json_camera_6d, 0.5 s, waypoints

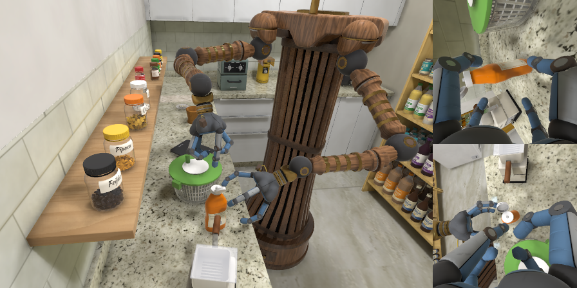R -8 68 915, 17 98 5, -63 7 77, 15, tips 0 0 179, 34 0 132, 0 34 133, -34 0 132. L 72 223 986, -87 49 10, 20 15 97, 133, tips 0 76 179, 76 0 179, 0 -76 179, -76 0 179. Camera 1738, 3 -86 -51
{"right": {"position": [-0.008, 0.068, 0.915], "rotation": [-0.758, 0.161, -0.632, -0.629, 0.074, 0.774], "gripper": 0.015, "thumb": [0.000, 0.000, 0.179], "index": [0.034, 0.000, 0.132], "middle": [0.000, 0.034, 0.133], "ring": [-0.034, 0.000, 0.132]}, "left": {"position": [0.072, 0.223, 0.986], "rotation": [-0.455, -0.861, 0.225, 0.198, 0.148, 0.969], "gripper": 0.133, "thumb": [0.000, 0.076, 0.179], "index": [0.076, 0.000, 0.179], "middle": [0.000, -0.076, 0.179], "ring": [-0.076, 0.000, 0.179]}}

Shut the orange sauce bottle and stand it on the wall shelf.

{"right": {"position": [-0.008, 0.069, 0.916], "rotation": [-0.758, 0.160, -0.632, -0.629, 0.074, 0.774], "gripper": 0.015, "thumb": [0.000, 0.000, 0.179], "index": [0.034, 0.000, 0.132], "middle": [0.000, 0.034, 0.132], "ring": [-0.034, 0.000, 0.132]}, "left": {"position": [0.068, 0.228, 0.988], "rotation": [-0.455, -0.860, 0.231, 0.202, 0.153, 0.967], "gripper": 0.132, "thumb": [0.000, 0.075, 0.179], "index": [0.074, 0.000, 0.179], "middle": [0.000, -0.074, 0.179], "ring": [-0.074, 0.000, 0.179]}}
